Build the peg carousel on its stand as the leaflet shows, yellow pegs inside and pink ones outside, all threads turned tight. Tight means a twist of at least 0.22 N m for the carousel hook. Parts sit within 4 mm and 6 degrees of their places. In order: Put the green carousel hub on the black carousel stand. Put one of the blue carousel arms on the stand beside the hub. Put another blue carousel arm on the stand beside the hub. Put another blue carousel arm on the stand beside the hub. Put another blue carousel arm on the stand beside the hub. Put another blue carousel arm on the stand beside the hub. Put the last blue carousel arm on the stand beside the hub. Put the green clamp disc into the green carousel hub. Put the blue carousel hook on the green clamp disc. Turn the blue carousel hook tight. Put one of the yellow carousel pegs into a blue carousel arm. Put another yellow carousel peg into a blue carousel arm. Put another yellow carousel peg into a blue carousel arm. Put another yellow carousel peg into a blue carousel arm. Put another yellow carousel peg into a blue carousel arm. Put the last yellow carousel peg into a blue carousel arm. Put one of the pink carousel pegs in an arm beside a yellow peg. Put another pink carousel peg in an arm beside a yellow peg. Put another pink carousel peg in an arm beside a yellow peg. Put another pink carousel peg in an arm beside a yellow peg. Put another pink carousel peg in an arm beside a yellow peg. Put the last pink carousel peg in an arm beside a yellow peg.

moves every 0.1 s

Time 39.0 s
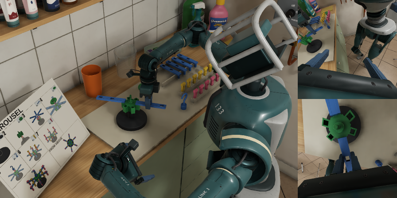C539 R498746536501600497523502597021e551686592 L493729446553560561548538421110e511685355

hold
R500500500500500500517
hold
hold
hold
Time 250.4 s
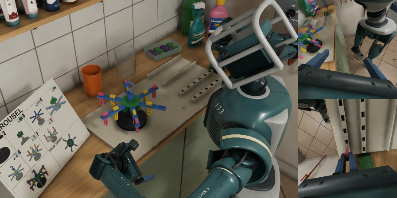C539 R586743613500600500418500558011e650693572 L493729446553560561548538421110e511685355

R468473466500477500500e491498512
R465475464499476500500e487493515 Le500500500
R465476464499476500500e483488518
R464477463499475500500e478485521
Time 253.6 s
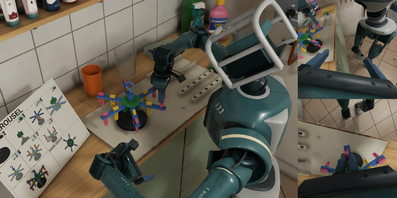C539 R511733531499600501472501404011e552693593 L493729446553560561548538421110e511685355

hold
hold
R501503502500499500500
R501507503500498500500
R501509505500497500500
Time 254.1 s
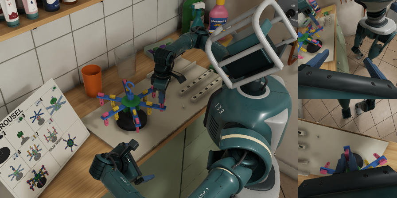C539 R512735532499600501474500404011e553693594 L493729446553560561548538421110e511685355

R502510506501495500500
R502511506501494500500
R501511506500495500500
R501510506500496500500
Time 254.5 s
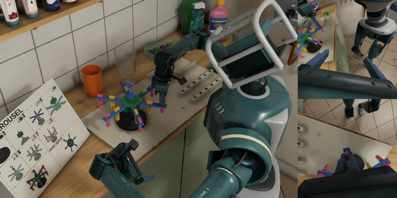C539 R512740535499600501481501402011e556695595 L493729446553560561548538421110e511685355

R501508505500497500500
R500506502500498500500
R500505501500499500500
R500503501500499500500
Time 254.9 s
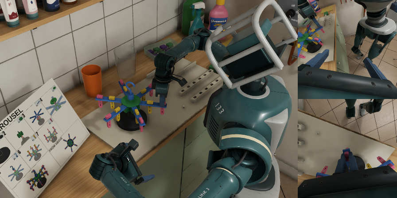C539 R513743536499600501484501401011e558697596 L493729446553560561548538421110e511685355

hold
hold
R500500500500500500518
hold
hold
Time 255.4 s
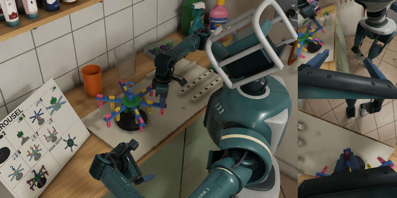C539 R513743536499600501485501401021e558697596 L493729446553560561548538421110e511685355

hold
hold
hold
hold
R500489500
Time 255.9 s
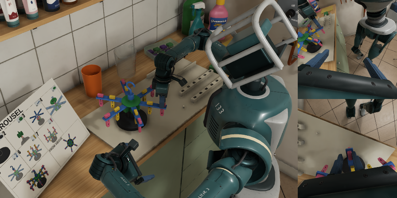C539 R513742536499600501485501401029e558697596 L493729446553560561548538421110e511685355

R500477500
R502467501
R506460503
R516458506e509481503
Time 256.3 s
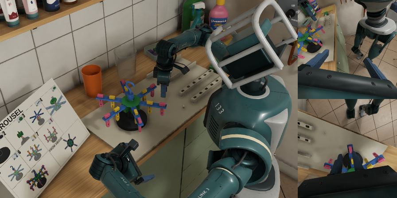C539 R515726537499600501485501401029e558692596 L493729446553560561548538421110e511685355

R524459510e519478506
R530461513e527477507
R532465513e529482507
R526473510
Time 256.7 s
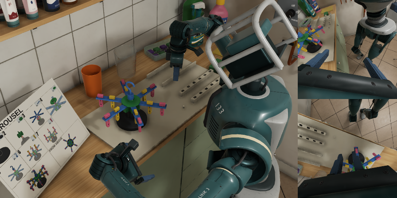C539 R528710543498600501485501401029e569682599 L493729446553560561548538421110e511685355

R518482507
R509491504
hold
hold
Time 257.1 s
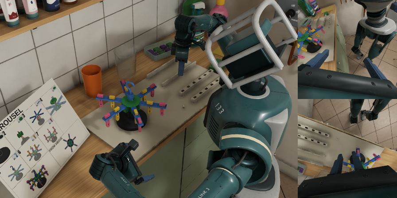C539 R531706544499600502485501401029e573681600 L493729446553560561548538421110e511685355

hold
hold
hold
hold
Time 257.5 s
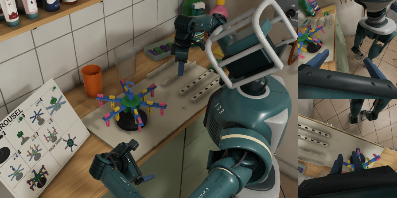C539 R531707544499600502485502401029e572681600 L493729446553560561548538421110e511685355

hold
hold
hold
hold
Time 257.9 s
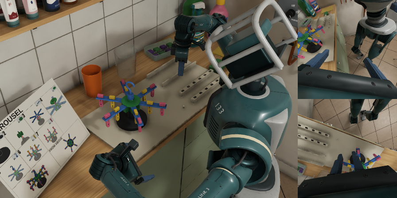C539 R531707544499600502485502401029e572681600 L493729446553560561548538421110e511685355

done
